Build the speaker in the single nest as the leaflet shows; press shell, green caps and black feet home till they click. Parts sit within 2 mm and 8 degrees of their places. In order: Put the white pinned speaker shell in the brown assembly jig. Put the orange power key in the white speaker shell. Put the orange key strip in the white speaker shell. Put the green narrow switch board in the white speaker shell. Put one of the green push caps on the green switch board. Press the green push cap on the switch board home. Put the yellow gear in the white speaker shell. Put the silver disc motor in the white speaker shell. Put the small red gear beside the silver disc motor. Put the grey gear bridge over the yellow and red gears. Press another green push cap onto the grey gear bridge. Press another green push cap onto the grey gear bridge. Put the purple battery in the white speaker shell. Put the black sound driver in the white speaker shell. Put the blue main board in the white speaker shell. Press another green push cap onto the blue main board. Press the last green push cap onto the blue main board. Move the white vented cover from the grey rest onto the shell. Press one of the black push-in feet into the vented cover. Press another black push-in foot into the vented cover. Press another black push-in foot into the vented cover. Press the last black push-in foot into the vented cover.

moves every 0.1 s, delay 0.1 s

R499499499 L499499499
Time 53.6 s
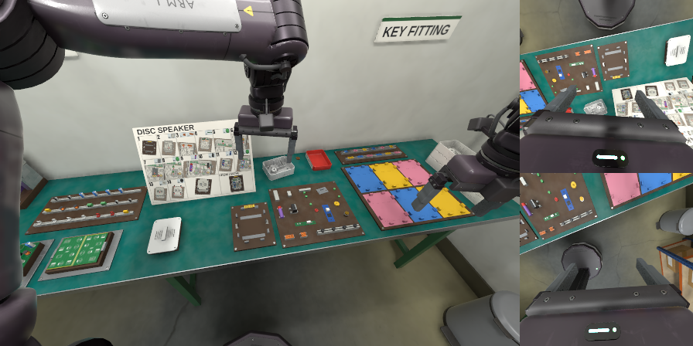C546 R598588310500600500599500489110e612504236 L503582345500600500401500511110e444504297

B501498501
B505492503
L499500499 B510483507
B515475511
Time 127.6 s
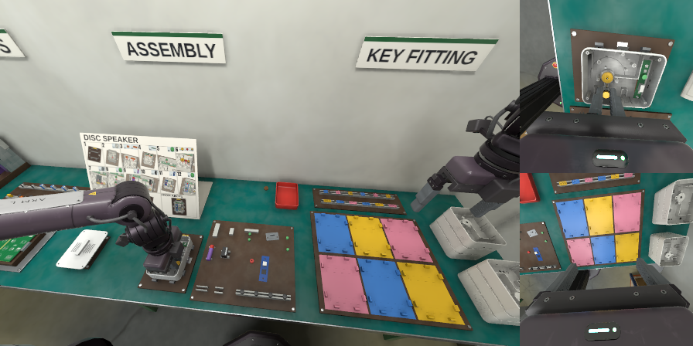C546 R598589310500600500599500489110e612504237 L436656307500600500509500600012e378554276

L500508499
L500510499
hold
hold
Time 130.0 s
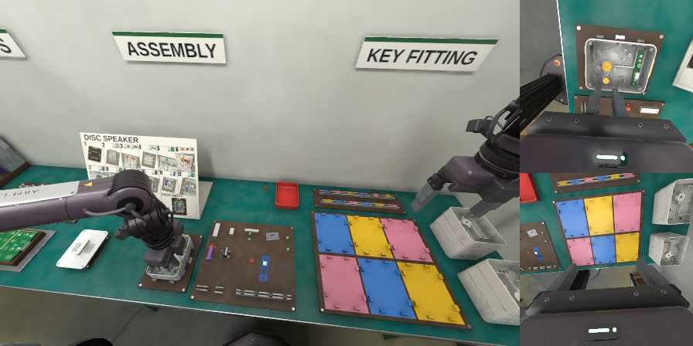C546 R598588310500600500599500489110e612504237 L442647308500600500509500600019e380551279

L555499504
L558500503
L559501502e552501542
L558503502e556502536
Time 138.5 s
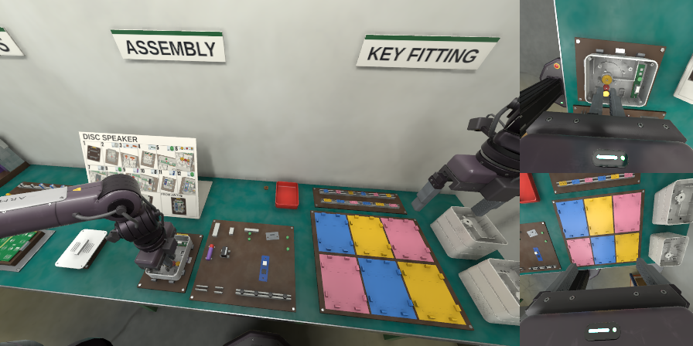C546 R598588310500600500599500489110e612503237 L434649308500600500509500600011e376552271

L535496511500498500500
L545498515500497500500
L551499517500496500500e540495550
L554499517500496500500e546494548
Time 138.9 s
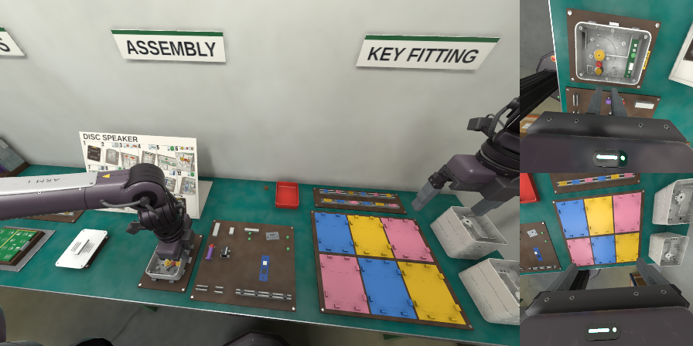C546 R598588310500600500599500489110e612503237 L448646312500600500506500600016e385550286

L555499517500497499500e550498542
L555499517500497499500e549501535
L554499517501496500500e550504530
L554499518501496500500e551504525
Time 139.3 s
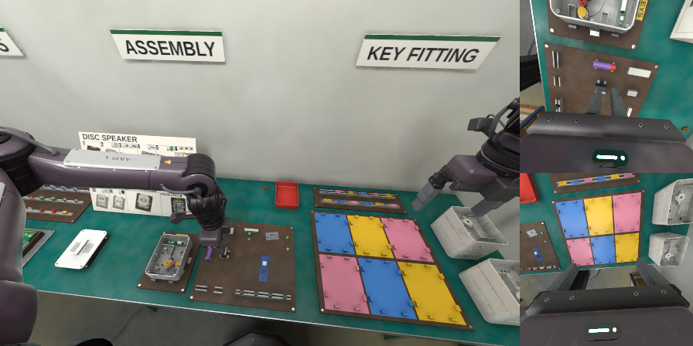C546 R598588310500600500599500489110e612503236 L472646320500600500500500600016e405548305

L554500518500496499500e553505520
L553501517500497499500e554506515
L548506516501497499500e549506511
Re501499504 L541511513501497499500
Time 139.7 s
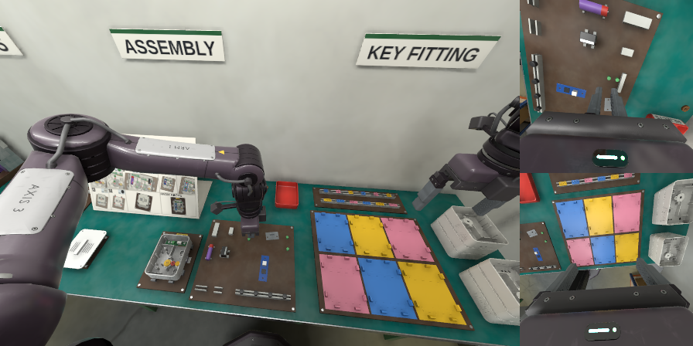C546 R598587310500600500599500489110e611503236 L496646329500600500494500600016e429550314

L529511510
L517509506500499500500
L508503503
hold
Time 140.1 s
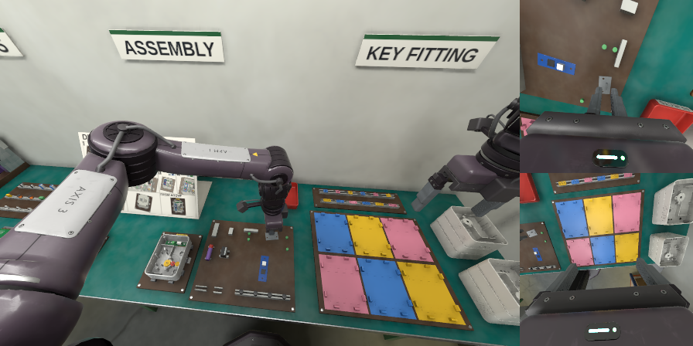C546 R598588310500600500599500489110e611504236 L510651334500600500491500600016e444555315

hold
hold
hold
hold
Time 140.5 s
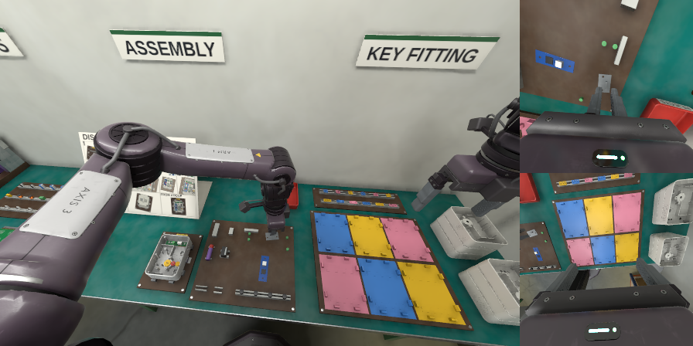C546 R598588310500600500599500489110e612504236 L510652334501600500491500600016e444555316

hold
L498499499
hold
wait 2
L499508499
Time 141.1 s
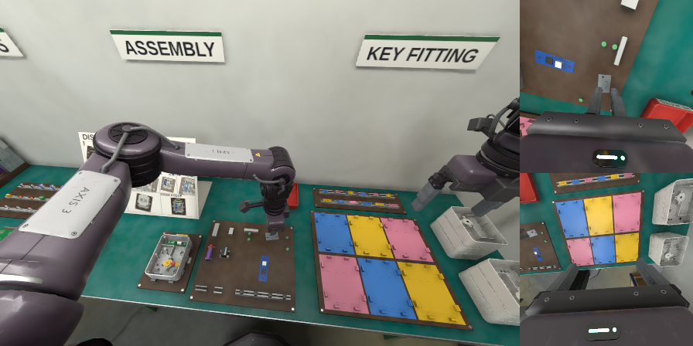C546 R598588310500600500599500489110e612504236 L510652334501600500491500600016e444555315

L499517499
L499518499
L499514499
L499509499
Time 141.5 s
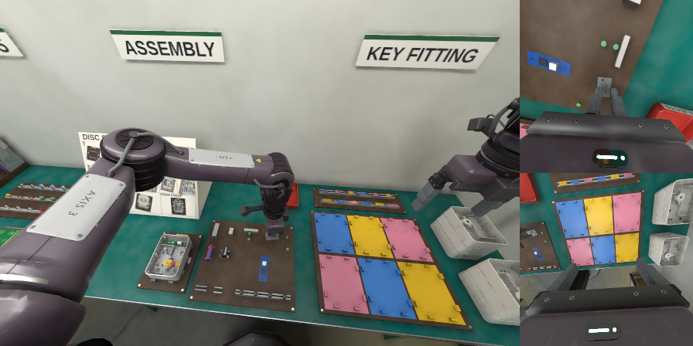C546 R598588310500600500599500489110e612504236 L510657333501600500491500600016e445558315

L499504498
L499501499
hold
hold
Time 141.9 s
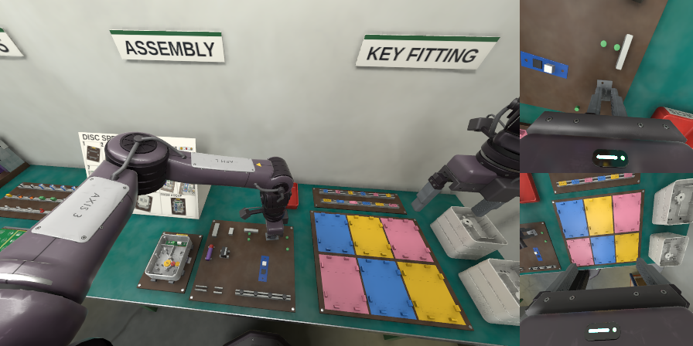C546 R598588310500600500599500489110e612504236 L510660334501600500491500600016e445560315

L500499499500500500484
hold
L499499499
hold
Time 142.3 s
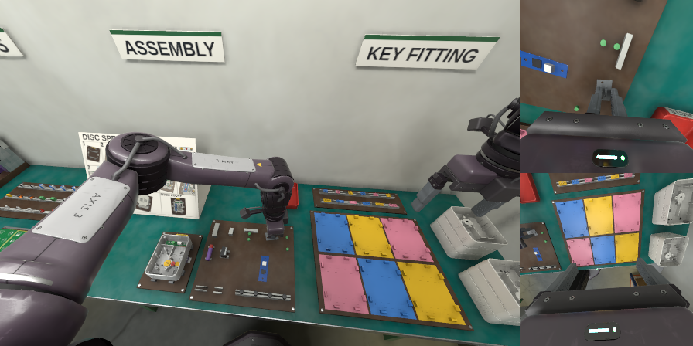C546 R598588310500600500599500489110e612504236 L510660334500600500491500600012e445560315

hold
hold
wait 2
L499494499
L497486498e499489501
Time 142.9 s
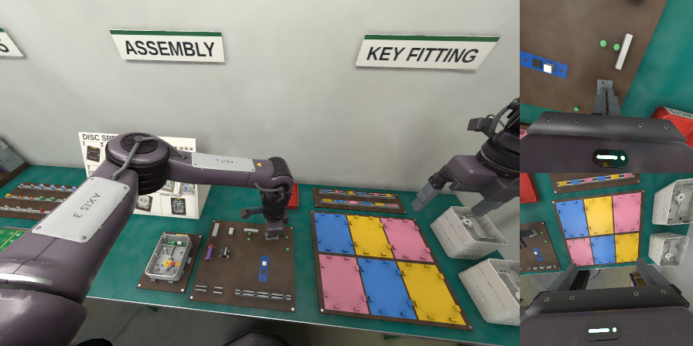C546 R598588310500600500599500489110e612504236 L510660334500600500491500600003e445560315

L488476495500506500500e488483501
L477471492500515500500e475480500
L463475488500523500500e463479497
L453484484500529500500e457481493
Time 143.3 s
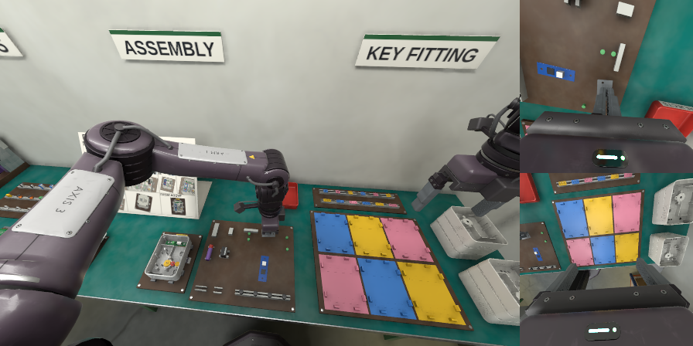C546 R598588310500600500599500489110e611504236 L505651332501600500502500600003e438552315

L447493482500533500500e454484489
L444498480500535501500
L444499480500536500500
L443500480500536500500
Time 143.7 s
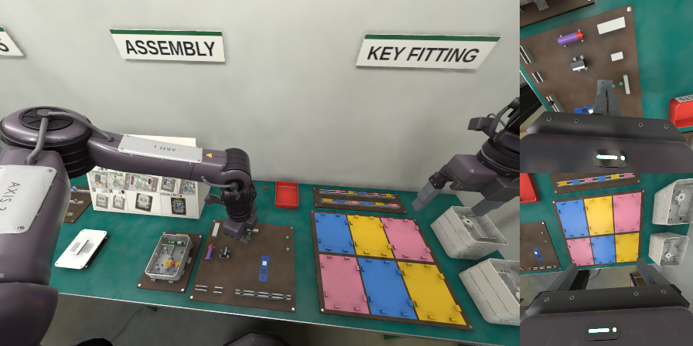C546 R598588310500600500599500489110e612504236 L484646325501600501548499588003e418545310

L443500481500536501500
L444500481500536501500
L444500481500536500500e452504459
L445500481500536500500e454510453
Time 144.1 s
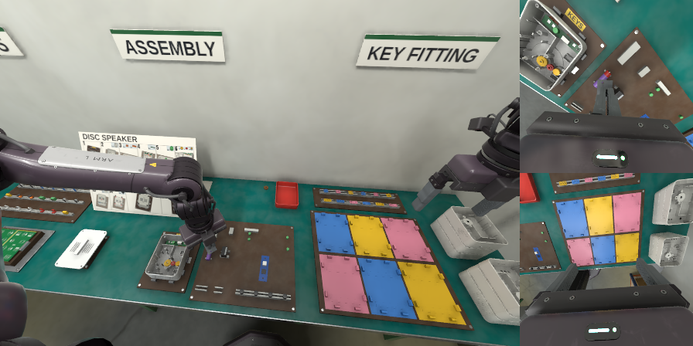C546 R598588310500600500599500489110e612504236 L459647316500600500587499550003e396543297

L449500482500533501500e459514451
L456500485500528501500e470514456
L468503489500521501500
L480505493500514500500
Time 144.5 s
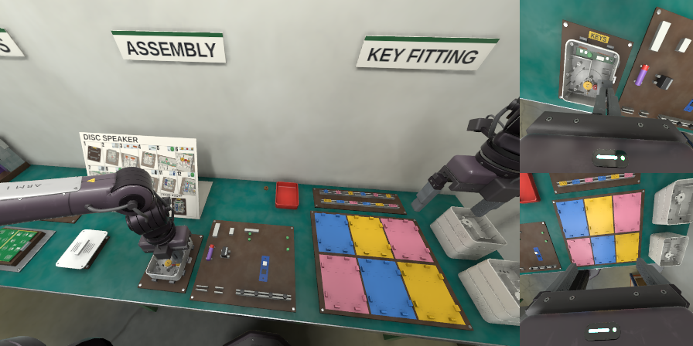C546 R598588310500600500599500489110e613504237 L437647309500600500600500504003e378549276

L491503496500507500500
hold
hold
L500499499
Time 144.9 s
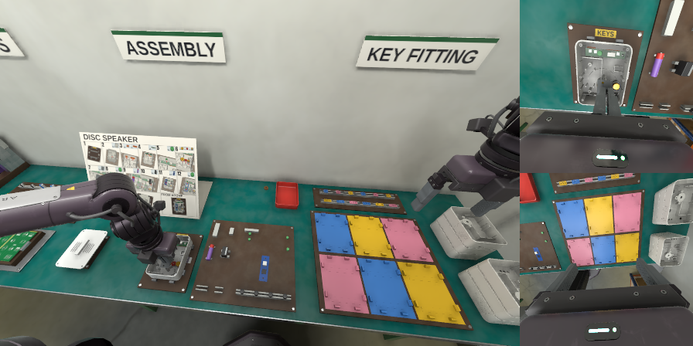C546 R598588310500600500599500489110e612504237 L432649307500600500600500490003e375550270

L500500499
L500502499
L500504499
L500504500
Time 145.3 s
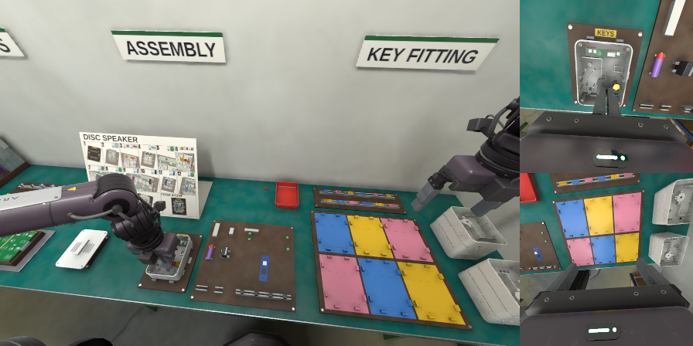C546 R598588310500600500599500489110e612504237 L432650307500600500600500491003e375551270

L500503500e500506502
L500504499e501505502
L500505498
L500505499
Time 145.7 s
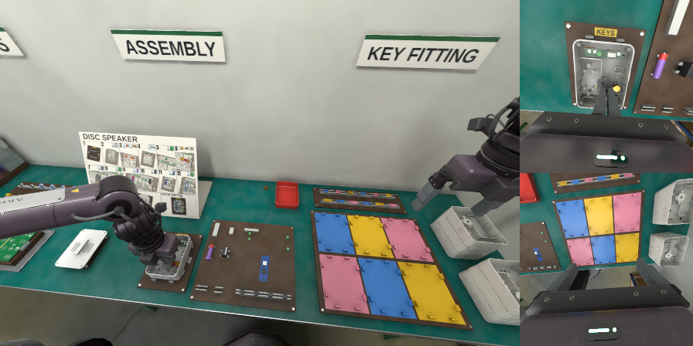C546 R598588310500600500599500489110e612504237 L432651307500600500600500491003e375552270

L500505499
hold
hold
L500500499
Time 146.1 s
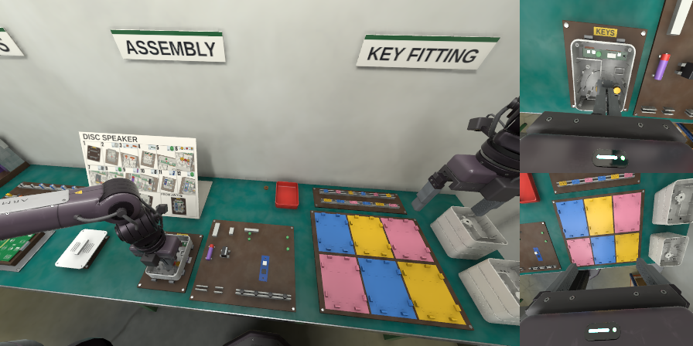C546 R598588310500600500599500489110e612504237 L432653307500600500600500491003e376552271

hold
L500500499500500500510
L500500499500500500507
L500499499
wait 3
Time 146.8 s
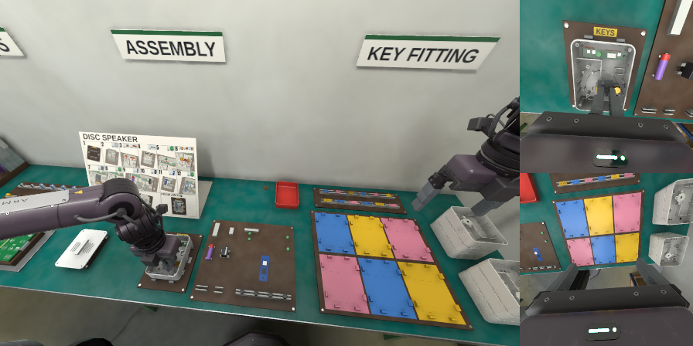C546 R598588310500600500599500489110e612504237 L432653307500600500600500491009e376552271

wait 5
L501500499
hold
hold
hold
L499496499
L499493499
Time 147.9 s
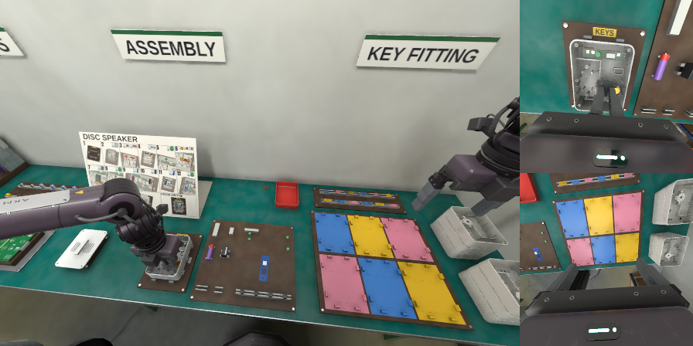C546 R598588310500600500599500489110e612504237 L432653307500600500600500491009e376552272

L500489499
L502486499500500500509
L511487500
L522491502
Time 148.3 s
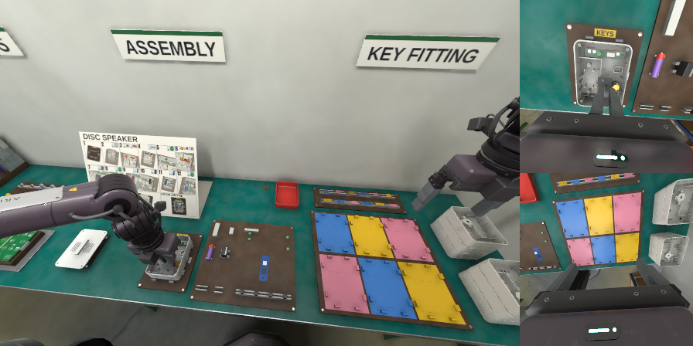C546 R598588310500600500599500489110e612504237 L433648308500600500600500491009e376551272

L535496505
L546498507
L552499507e539493551
L555499507e545494549
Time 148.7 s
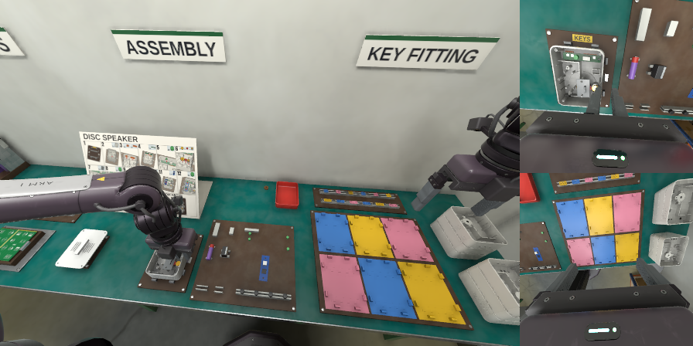C546 R598588310500600500599500489110e612504237 L447646310500600500600500491018e384549285

L555500507e549498544
L555500507
L555499508
L555499508
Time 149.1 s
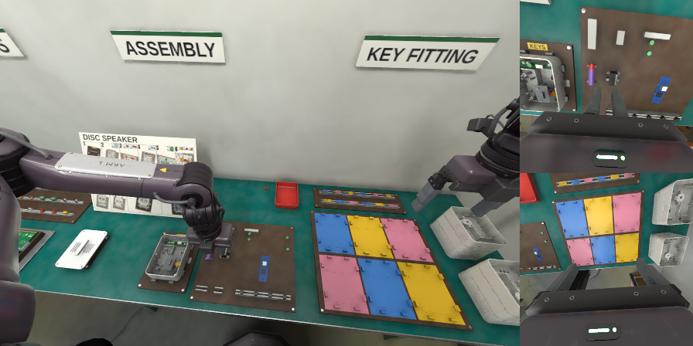C546 R598588310500600500599500489110e612504236 L471647313500600500600500491018e404548304

L555499508
L555499508e552502517
L555500507e554500512
L553501507e555494507
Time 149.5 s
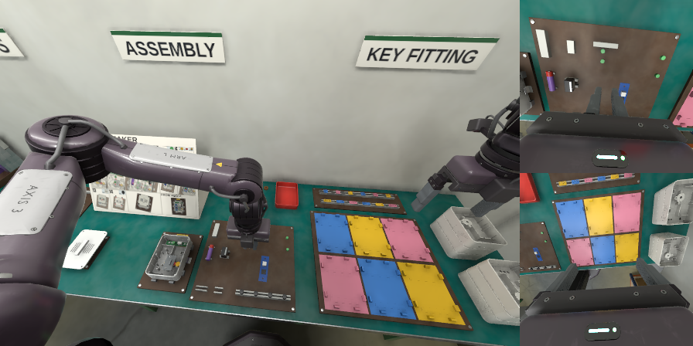C546 R598589310500600500599500489110e612504236 L495647317500600500600500491018e427550314

L548506507e550497503
L541510506501500499500e542505500
L529511504e532508498
L518508503e521506498
